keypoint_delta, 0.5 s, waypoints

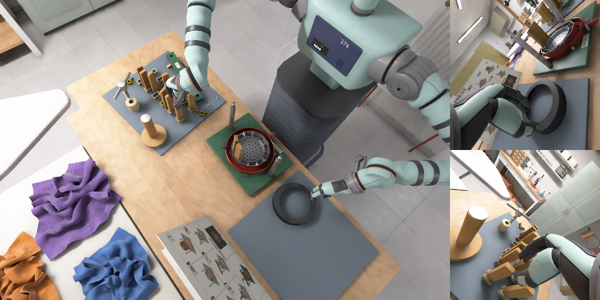R -140 790 536, 1 100 0, -72 1 69, 26, tips 13 20 105, 20 58 105, 6 59 105. L 344 861 210, -10 98 -15, 98 12 13, 26, tips 12 -20 105, 20 -59 105, 5 -58 105. Base. Camera 952, 3 92 40, 100 -4 0

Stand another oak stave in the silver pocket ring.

R500553499495500502503499498t500500499i500500500m500500500 L500499500505501500496500499t500500500i500500500m500500500 B500500500
